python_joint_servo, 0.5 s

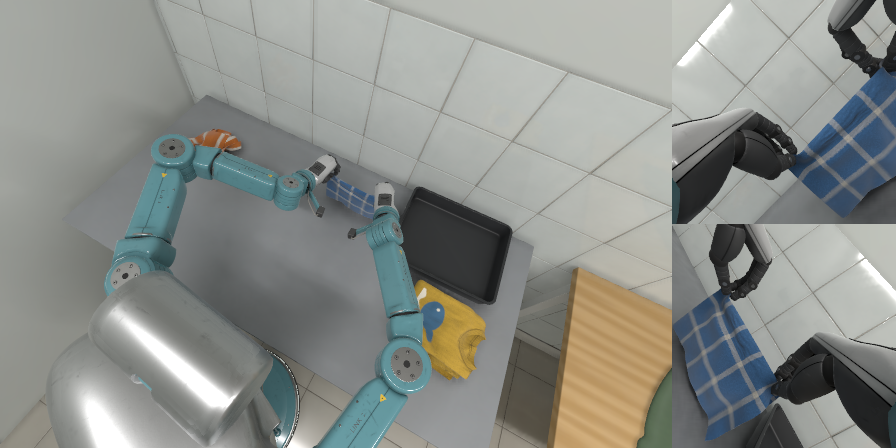R joints 105 -1 -93 57 50 -30 33, 730 131 935, 48 18 -86, 58 67 47, 0, tips 14 38 125, 22 50 126, 5 50 125. L joints 112 55 -102 113 21 -74 89, 664 298 936, 49 19 -85, -82 -22 -52, 0, tips 17 -44 122, 25 -54 125, 4 -53 124. Torso joints 171. Base. Camera 259 -126 1692, 35 32 -88, 77 -64 7
right.servo_j([1.838, -0.020, -1.622, 0.995, 0.866, -0.518, 0.580])
right.gripper.move(0.000)
right.move_thumb(0.014, 0.038, 0.125)
right.move_index(0.022, 0.050, 0.126)
right.move_middle(0.005, 0.050, 0.125)
left.servo_j([1.953, 0.959, -1.783, 1.981, 0.371, -1.296, 1.556])
left.gripper.move(0.000)
left.move_thumb(0.017, -0.044, 0.122)
left.move_index(0.025, -0.054, 0.125)
left.move_middle(0.004, -0.053, 0.124)
torso.move(0.171)
base.move(0.000, 0.000, 0.000)

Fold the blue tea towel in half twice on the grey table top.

right.servo_j([1.923, 0.067, -1.565, 1.237, 1.051, -0.878, 0.680])
right.move_thumb(0.018, 0.068, 0.111)
right.move_index(0.018, 0.030, 0.116)
right.move_middle(0.005, 0.041, 0.120)
left.servo_j([2.048, 0.988, -1.695, 2.095, 0.776, -1.431, 1.445])
left.move_thumb(0.018, -0.065, 0.112)
left.move_index(0.020, -0.039, 0.118)
left.move_middle(0.005, -0.046, 0.120)
